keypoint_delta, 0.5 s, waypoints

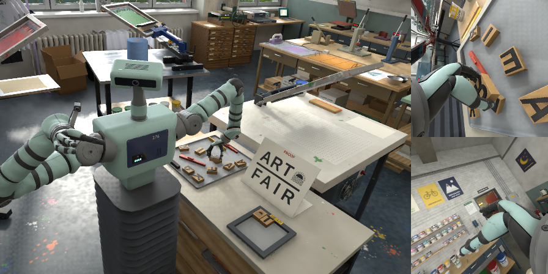R -241 405 640, 93 -3 -38, -36 -35 -86, 81, tips 13 -10 103, 18 89 104, 3 90 105. L 145 1003 1551, -1 93 -36, 91 -14 -40, 55, tips 13 -6 105, 18 -73 105, 4 -74 105. Base. Camera 1083, 4 49 87, 100 -9 0

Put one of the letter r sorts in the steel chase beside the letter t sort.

R500500500500500500500501499 L525497388522497519540498479t501479498i500513499m500509499 B500500499
